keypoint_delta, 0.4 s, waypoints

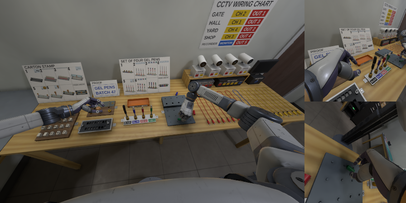R 212 609 388, -25 97 5, -21 0 -98, 14, tips 15 27 124, 15 67 126, 7 44 74, -10 40 66, -22 39 59. L -305 481 372, 72 68 12, -13 30 -94, 10, tips 15 -29 124, 15 -64 125, 7 -44 74, -10 -40 66, -21 -39 60. Base. Head -7 49. Camera 656, 0 75 66, 100 0 0

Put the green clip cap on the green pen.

R500522500501501500501501500t500500500i499500500m500500500r500500500l500500499 L500500500499501496500498504t500500500i500500500m500500499l500500500 B500500500
